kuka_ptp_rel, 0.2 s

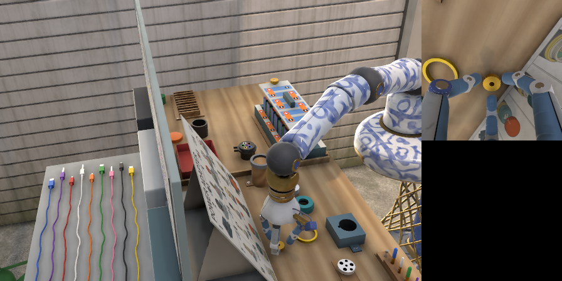R joints -33 68 2 38 -2 74 35, 597 362 29, 0 0 -100, 100 -1 0, 38, tips 0 -27 146, 24 13 146, -24 14 146. Torso joints 531. Base. Camera 858 1106 838, -12 -83 -54, -98 17 -5

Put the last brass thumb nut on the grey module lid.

PTP_REL {A1 0.00, A2 0.39, A3 -0.01, A4 0.72, A5 0.00, A6 -1.11, A7 0.02}
GRIP(30.2)
SET_thumb({thumb_x 0.0, thumb_y 2.4, thumb_z 0.0})
SET_index({index_x -1.0, index_y -0.5, index_z 0.0})
SET_middle({middle_x 1.0, middle_y -0.5, middle_z 0.0})
